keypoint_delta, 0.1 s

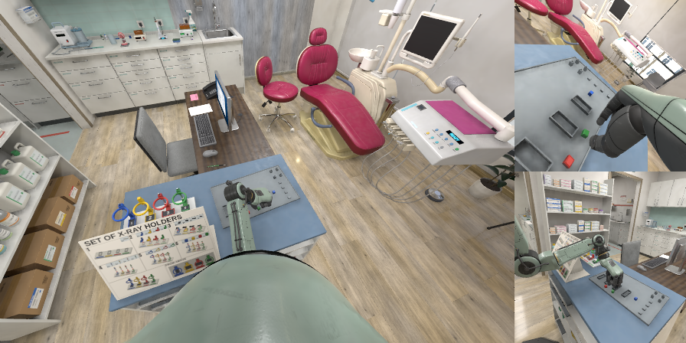R 11 826 464, 0 100 -1, 86 0 51, 13, tips 19 33 149, 20 78 151, 8 53 90, -14 48 80. Base. Camera 895, 0 77 64, 100 0 0

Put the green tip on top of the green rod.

R500512499506500505498500500t500500500i500501500m500500499r500500499 B500500500
